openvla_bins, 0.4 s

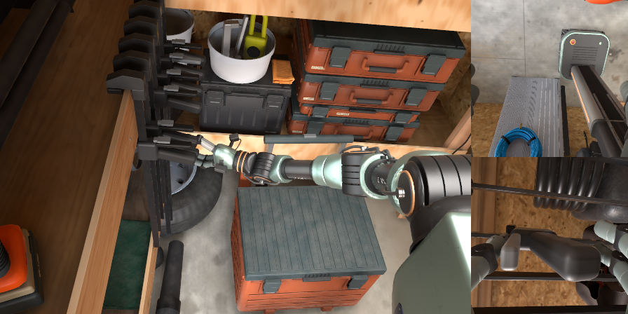R -136 -27 1217, -94 -25 25, 10 52 85, 79, tips 0 -49 146, 12 48 147, -12 47 147. L 24 539 298, -8 63 77, 1 -78 63, 126, tips 0 75 145, 12 -74 147, -12 -74 147. Camera 1901, 8 -63 -77

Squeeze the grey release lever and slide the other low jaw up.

112 126 126 128 128 128 159 128 128 128 128 128 128 128 128 128 131 128 128 128 128 128 255 128 128 128 128 128 128 128 128 128
